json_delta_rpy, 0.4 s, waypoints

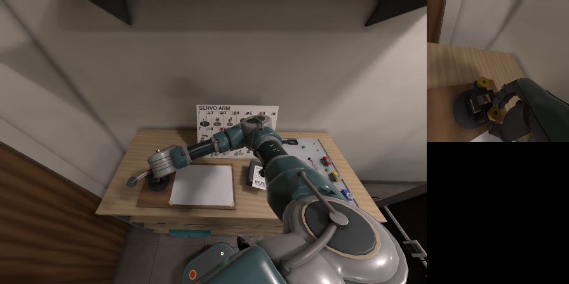R 504 19 122, 1 0 -100, 98 19 1, 29, tips 15 25 124, 23 69 125, 6 69 125, -10 41 66, -21 40 59. Base. Head -29 50. Camera 121 -40 702, 56 -31 -77, -49 -87 0

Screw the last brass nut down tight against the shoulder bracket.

{"arm": {"position": {"x": -0.1, "y": -0.2, "z": 0.1}, "grip": 0.05, "thumb": {"thumb_x": 0.0, "thumb_y": 11.4, "thumb_z": 0.0}, "index": {"index_x": 0.0, "index_y": -11.9, "index_z": 0.0}, "middle": {"middle_x": 0.0, "middle_y": -11.9, "middle_z": 0.0}, "ring": {"ring_x": -0.1, "ring_y": -0.5, "ring_z": -0.5}, "little": {"little_x": 0.4, "little_y": 0.1, "little_z": 0.2}}, "base": {"forward": -0.1, "left": 0.0, "turn_left": 0.0}, "head": {"pan": 0.1, "tilt": 0.0}}
